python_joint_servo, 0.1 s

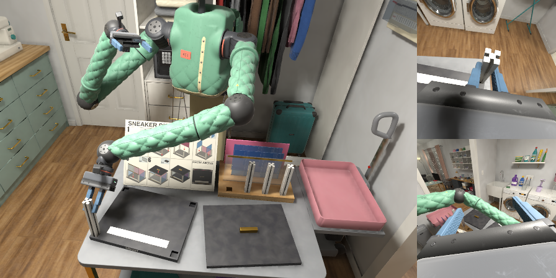R joints 44 31 -17 144 -119 66 9, 575 -65 1402, 55 84 -7, 83 -52 20, 110. L joints 86 18 -106 80 -148 64 94, 1016 -8 977, 79 10 -61, 14 -99 1, 23. Torso joints 767. Base. Camera 1466 571 1767, -76 -27 -59, -37 93 5
right.servo_j([0.773, 0.545, -0.288, 2.518, -2.079, 1.157, 0.152])
right.gripper.move(0.110)
left.servo_j([1.493, 0.320, -1.847, 1.405, -2.592, 1.115, 1.645])
left.gripper.move(0.023)
torso.move(0.767)
base.move(0.000, 0.000, 0.000)

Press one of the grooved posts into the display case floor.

left.servo_j([1.494, 0.312, -1.847, 1.391, -2.569, 1.116, 1.624])
left.gripper.move(0.000)
